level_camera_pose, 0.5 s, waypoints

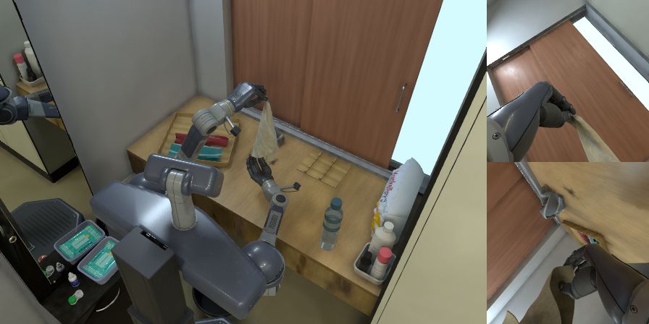R 43 1247 1259, -31 -67 67, -21 74 64, 27, tips 15 25 125, 21 67 125, 4 69 125, -13 67 121, -28 69 110. L 59 917 1202, 68 50 54, -40 86 -31, 0, tips 10 -46 123, 22 -46 124, 3 -53 128, -13 -47 122, -27 -49 110. Base. Camera 2235, -1 72 70, 100 1 0
R511812565469433567479574564027t500500500i500500500m500500500r500500500l500500500 L515729550568550554460586469000t500500500i500500500m500500500r500500500l500500500 B500500500

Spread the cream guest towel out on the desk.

R511812565469433567478574564010t500509500i500491500m500491500r500491500l500489500 Lt508477489i497512495m502512493
